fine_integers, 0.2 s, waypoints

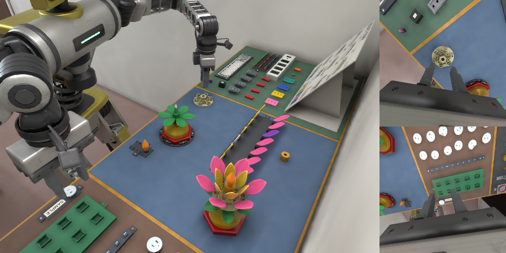R 300 -330 237, 0 0 -100, -21 -98 0, 38. L 324 307 92, -1 0 -100, 50 -87 0, 38. Base. Camera 607 -522 633, -28 69 -66, 92 39 1
30001,-33044,23699,-31232,3338,22,3843,32441,30682,9242,30354,8040,-149,3787,0,0,0

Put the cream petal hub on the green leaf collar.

29994,-33049,23696,-31234,3340,22,3843,32405,30659,5247,30323,8008,-69,3787,-2,0,0
